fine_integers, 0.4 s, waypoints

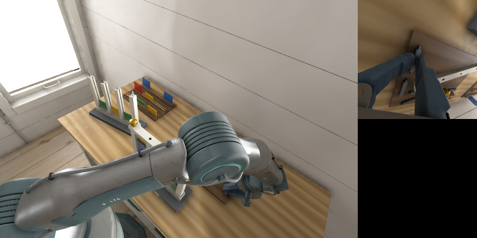R 520 -361 761, 1 35 -94, 2 94 35, 10. Base. Camera 115 -279 1500, 60 32 -73, 56 -82 11
52014,-36065,76144,314,30836,5506,1004,0,0,0

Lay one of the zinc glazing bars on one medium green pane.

51914,-33834,83637,-1665,31020,5585,779,-2,-3,-1
